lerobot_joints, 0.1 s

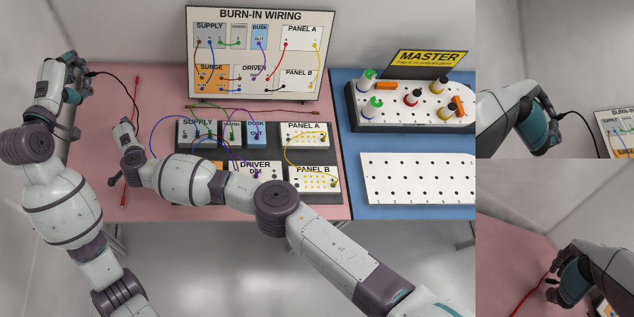R joints 77 -17 -94 37 6 -55 73, 879 311 33, 45 -19 -87, 88 24 40, 33, tips 22 31 153, 34 84 155, 9 85 154. L joints 52 23 11 93 54 -65 -1, 853 352 435, 55 -52 -66, -78 -3 -63, 0, tips 25 -44 133, 27 -69 135, 9 -56 79. Torso joints 552. Base. Camera 216 198 1201, 38 -18 -91, -28 -96 7
{"right_j1.pos": 77.1, "right_j2.pos": -17.5, "right_j3.pos": -94.4, "right_j4.pos": 37.0, "right_j5.pos": 5.7, "right_j6.pos": -54.6, "right_j7.pos": 72.9, "right_grip.pos": 28, "right_thumb_x.pos": 21.7, "right_thumb_y.pos": 31.2, "right_thumb_z.pos": 152.8, "right_index_x.pos": 33.5, "right_index_y.pos": 84.5, "right_index_z.pos": 154.7, "right_middle_x.pos": 8.9, "right_middle_y.pos": 85.1, "right_middle_z.pos": 154.2, "left_j1.pos": 52.3, "left_j2.pos": 22.7, "left_j3.pos": 10.5, "left_j4.pos": 93.3, "left_j5.pos": 54.1, "left_j6.pos": -64.7, "left_j7.pos": -0.8, "left_grip.pos": 0, "left_thumb_x.pos": 24.9, "left_thumb_y.pos": -44.4, "left_thumb_z.pos": 133.1, "left_index_x.pos": 27.3, "left_index_y.pos": -69.1, "left_index_z.pos": 135.0, "left_middle_x.pos": 8.7, "left_middle_y.pos": -56.0, "left_middle_z.pos": 78.8, "t1.pos": 552.0, "forward.pos": 0.0, "left.pos": 0.0, "turn_left.pos": 0.0}

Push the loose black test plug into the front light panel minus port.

{"right_j1.pos": 77.0, "right_j2.pos": -17.6, "right_j3.pos": -94.5, "right_j4.pos": 36.6, "right_j5.pos": 5.4, "right_j6.pos": -54.1, "right_j7.pos": 73.2, "right_grip.pos": 28, "right_thumb_x.pos": 21.8, "right_thumb_y.pos": 31.1, "right_thumb_z.pos": 152.8, "right_index_x.pos": 33.5, "right_index_y.pos": 84.5, "right_index_z.pos": 154.7, "right_middle_x.pos": 8.9, "right_middle_y.pos": 85.1, "right_middle_z.pos": 154.1, "left_j1.pos": 52.3, "left_j2.pos": 22.7, "left_j3.pos": 10.5, "left_j4.pos": 93.3, "left_j5.pos": 54.1, "left_j6.pos": -64.7, "left_j7.pos": -0.8, "left_grip.pos": 0, "left_thumb_x.pos": 26.4, "left_thumb_y.pos": -53.7, "left_thumb_z.pos": 129.7, "left_index_x.pos": 29.4, "left_index_y.pos": -57.6, "left_index_z.pos": 128.1, "left_middle_x.pos": 8.7, "left_middle_y.pos": -56.1, "left_middle_z.pos": 78.8, "t1.pos": 552.1, "forward.pos": 0.1, "left.pos": 0.0, "turn_left.pos": 0.0}
